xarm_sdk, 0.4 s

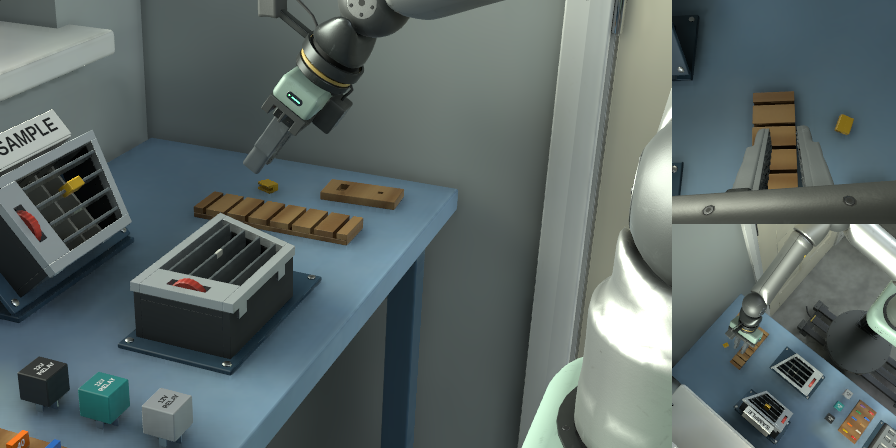R 531 -399 71, 56 3 -83, 6 -100 0, 22. Base. Camera 40 609 487, 34 -85 -41, -93 -38 2
arm.set_servo_cartesian([531.3, -398.9, 70.7, -179.7, -34.0, 3.0])
arm.set_gripper_position(169)
base.move(0.0, 0.0, 0.0)

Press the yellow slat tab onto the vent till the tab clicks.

arm.set_servo_cartesian([546.0, -441.6, 62.8, -180.0, -34.6, -13.8])
base.move(0.1, -0.2, 0.0)
